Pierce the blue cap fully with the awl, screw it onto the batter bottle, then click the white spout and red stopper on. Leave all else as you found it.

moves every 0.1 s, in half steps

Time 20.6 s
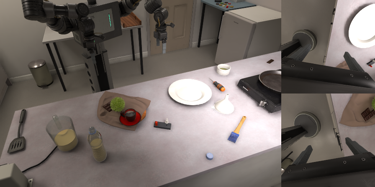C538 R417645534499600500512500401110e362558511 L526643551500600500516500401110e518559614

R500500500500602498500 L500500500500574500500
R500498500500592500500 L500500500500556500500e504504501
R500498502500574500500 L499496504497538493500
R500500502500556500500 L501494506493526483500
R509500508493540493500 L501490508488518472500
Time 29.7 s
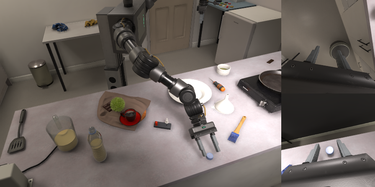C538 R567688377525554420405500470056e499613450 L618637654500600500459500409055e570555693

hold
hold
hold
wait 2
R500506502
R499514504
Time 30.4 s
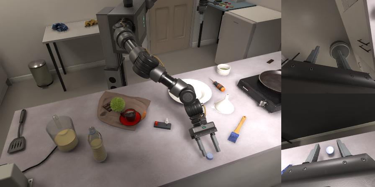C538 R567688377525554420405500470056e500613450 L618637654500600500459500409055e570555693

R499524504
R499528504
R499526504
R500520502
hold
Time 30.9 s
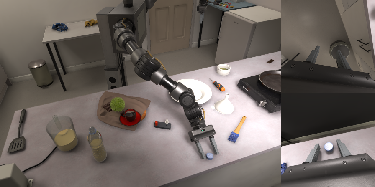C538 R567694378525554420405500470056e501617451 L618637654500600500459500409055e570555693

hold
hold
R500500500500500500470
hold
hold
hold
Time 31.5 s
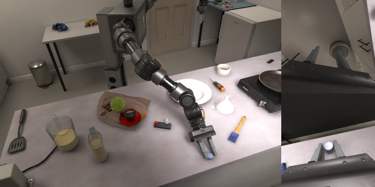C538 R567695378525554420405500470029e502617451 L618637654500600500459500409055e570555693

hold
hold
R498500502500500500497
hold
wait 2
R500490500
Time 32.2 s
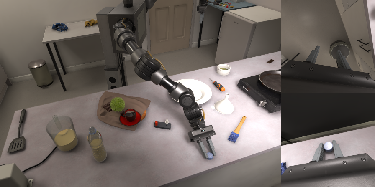C538 R567695378525554420405500470029e501617451 L618637654500600500459500409055e570555693

R500476500
R503454507500494500500
R505436517500488500500
R506428541500480500500
R507430568500476500500
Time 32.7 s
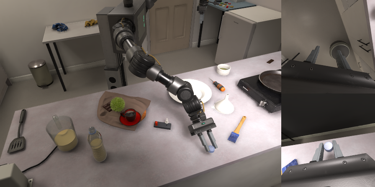C538 R568683382531555422407500463029e493609448 L618637654500600500459500409055e570555693

R508442588500474500500
R512454599500474500500
R514466605500474500500
R513474607500474500500
R511478609500472500500
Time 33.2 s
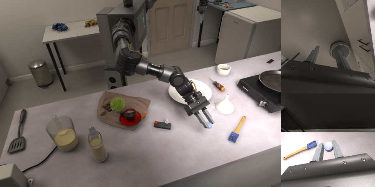C538 R571672407548554431418500443029e479604445 L618637654500600500459500409055e570555693

R511478609500474500500e480492499
R511480609500474500500e488492500
R513480611500474500500e498490500
R511482609500474500500e502492498
R511476607500474500500
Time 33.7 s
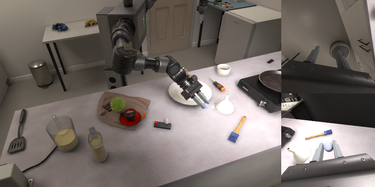C538 R573666435563554444433500425029e476602444 L618637654500600500459500409055e570555693

R509478595502476500500
R507478580502480500500
R505484556500486500500
R505488535500490500500
R501494516
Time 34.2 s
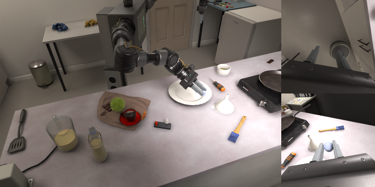C538 R575661453571554454446500416029e478601445 L618637654500600500459500409055e570555693

hold
hold
hold
B500500497
B500500490
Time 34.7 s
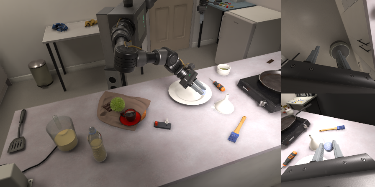C538 R575661453571554455446500416029e477601445 L618637654500600500459500409055e570555693

B500500478
L499500496 B500500466
R497502495 B500500455
L499498494 B500500447
R496500497 B500500439
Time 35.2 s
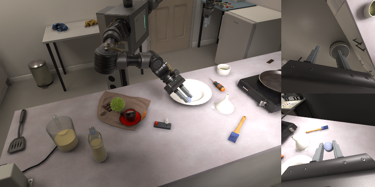C538 R549661437563554444433500425029e455601444 L624637628500600500445500417055e581555677

B500500432
B500500426
B500500422
R496500499 L498500498 B500500422
B500500422
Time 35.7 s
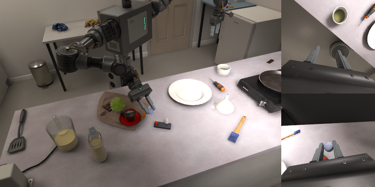C538 R497661420544555429415500447029e410601453 L623637582500600500424500435055e596555642

B500500423
L500498502 B500500427
B500500432
R502500500 B500500439
L502500502 B500500447
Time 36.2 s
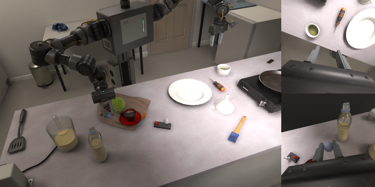C538 R453661417527554420405500469029e371601472 L613637545500600500411500455055e600555605

B500500456
B500500467
R504498503 L501500504 B500500477
R504498501 B500500489
R506498501 L503500505
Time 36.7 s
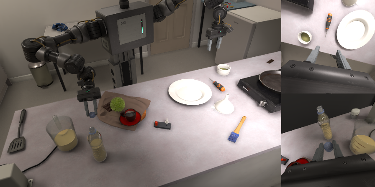C538 R432661419517554418402500479029e357601483 L605637529500600500406500466055e599555590

hold
hold
L500500500
hold
hold
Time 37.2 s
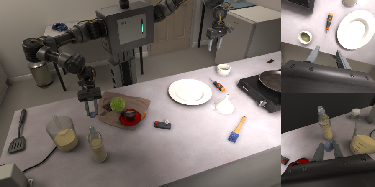C538 R432661419517554418402500479029e358601483 L606637529500600500406500465055e600555591

hold
R509500506500496502500 L503510496
R522502514501492504500 L506522489
R542506527501486506500 L514542476
R561508538503480509500 L522560463
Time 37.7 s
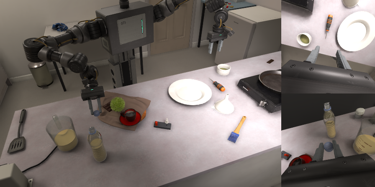C538 R437661422520555419403498474029e360600481 L607641527500600500406500465055e600558588

R579508551502472511500 L528578452
R590506561502468511500e556480466 L532586442e502570436
R593506567504466511500 L532590440e497580431
R592506571504466511500 L532594440498502500500e493586432
R590508573505466509500 L529596448e488586437
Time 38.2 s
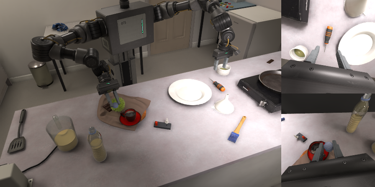C538 R461663440538560430416490446029e375595472 L615665512500600500406500466055e599576571

R589508575503466509500 L523598455e485588443
R587508577503466507500 L515594470e489588456
R584508580503466505500 L509584481e494576473
R582510582503466505500 L505560493
R580510584504466503500 L502536498
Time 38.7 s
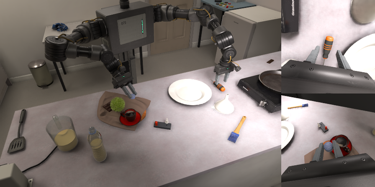C538 R483666460553564445437487424029e395593466 L618686506500600500406500466055e597595561

R577510587504466501500 L500514500
R573512589504468501500
R573516591504468499500e571516489 L500500500
R571518590505468497500
R566520594505468497500
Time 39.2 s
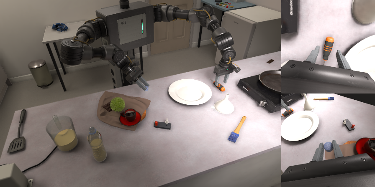C538 R502670483567566464460491409029e413597462 L618687506500600500406500466055e597597561

R564520595503470494500
R560524595503470492500 L498498500
R558528594505472493500
R556534596506472491500e525604508
R552538593504474488500
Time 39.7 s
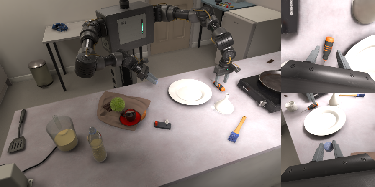C538 R517678507577562485484496401029e425616463 L618687506500600500406500466055e597597561

R544548590504474488500
R537556583506476487500
R526560563506478487500
R516560539504484488500
R505548517
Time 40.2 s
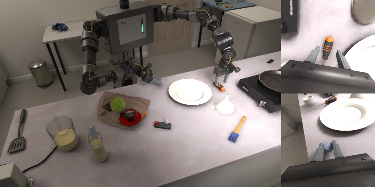C538 R524692524583555502502500400029e419651473 L618687506500600500406500466055e597597561

R501534504501496496500e478536521
R500516498e489510506
Re496502501
R498502498
hold
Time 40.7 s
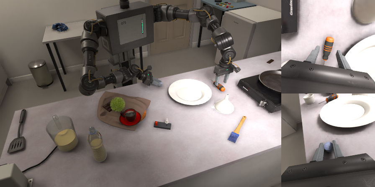C538 R524695524584554503503500400029e416656476 L618687506500600500406500466055e597597561

hold
hold
L500510500
L500520500502500500500
L500532500
L500536498e497536491
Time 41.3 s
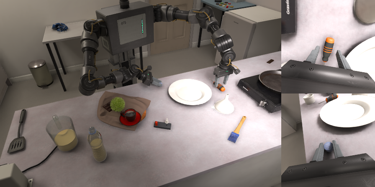C538 R524695524584554503503500400029e416656476 L618690506500600500406500466055e596600560

L500536500
L500526500
L500514500
hold
hold
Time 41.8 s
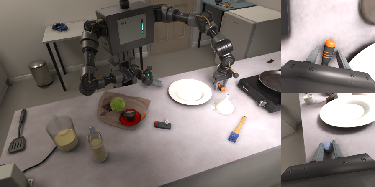C538 R524695524584554503503500400029e416656476 L618697506500600501406500466055e596605559

L500500500500500500460
L500500500500500500460
L500500500500500500460
L500498500500500500460
L500498500500500500464
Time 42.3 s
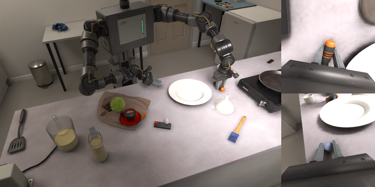C538 R524695524584554503503500400029e416656476 L618697506500600501406500466030e596605559

hold
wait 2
L500488502
L498474502498500500500
L492456499489506502500
L482444499481514507500
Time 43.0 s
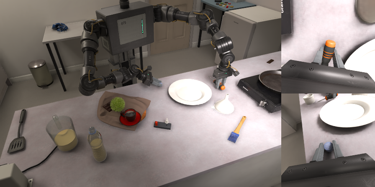C538 R524695524584554503503501400029e416656476 L618692505500600498405499468030e598601562

L467440503474518512500
L453442505470520513500
L441446505468522513500
L434452506468522511500
L430456505468522511500
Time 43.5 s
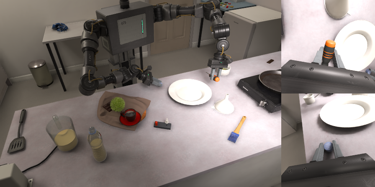C538 R524695524584554503503500400029e416656476 L606678506488596473402484487030e612594584

L428460509468522513500
L427462511468522513500
L425466510468520513500
L423466510468522513500
L423468510470522513500
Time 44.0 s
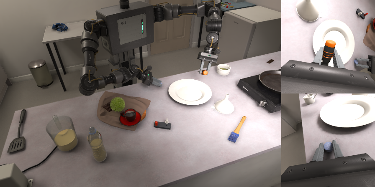C538 R524695524584554503503500400029e416656476 L587668509472583451404475512030e619597602

L423470512470522513500
L423470512468522513500e511524544
L423472512468522513500e508524538
L421472514468522513500
L421476516468522511500
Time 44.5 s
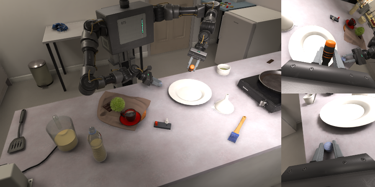C538 R524695524584554503503500400029e416656476 L569661511455565439411472535030e622604612

L421472514468522511500
L421476514468522513500
L421476516468522513500
L420480518468522513500
L420482518468522511500
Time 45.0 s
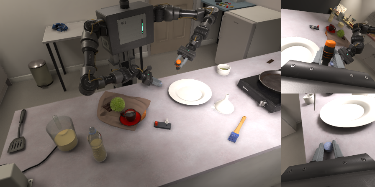C538 R524695524584554503503500400029e416656476 L549655515437541434423477559030e622614615

L422486518468520511500
L420488518468520513500e491546480
L422496518468522513500
L426506519468522511500
L438520518470520511500
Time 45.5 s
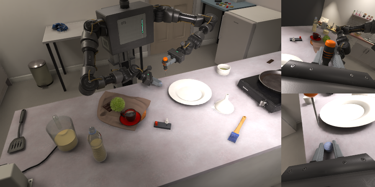C538 R524695524584554503503500400029e416656476 L527653520421513440439491579030e619626610

L453532515472518510500
L474534510481512507500
L489526504489508504500
L498514502
hold
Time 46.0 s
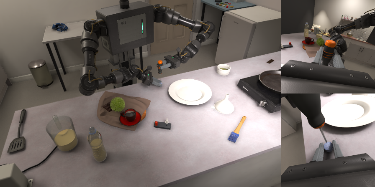C538 R524695524584554503503500400029e416656476 L520659522415500447447500585030e616637607

hold
L500500500
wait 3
L500506500
L500514500
L500518500
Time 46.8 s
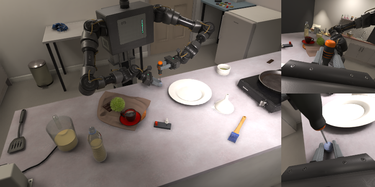C538 R524695524584554503503500400029e416656476 L520661522415500447447500585030e615637607

L500516500
L500514500
L498512502
L498512502
L500518500
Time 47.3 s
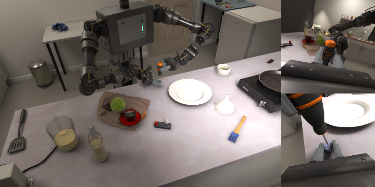C538 R524695524584555503503500400029e416656476 L520663522415500447447501585030e615639607

L500524500
L498528498
L498534498
L498538498
hold
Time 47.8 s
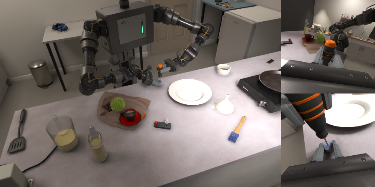C538 R524695524584554503503501400029e416656476 L520666523415501447447500585030e614641607

hold
hold
L500496498
L500484498502498498500
L503462494507496497500e512468500
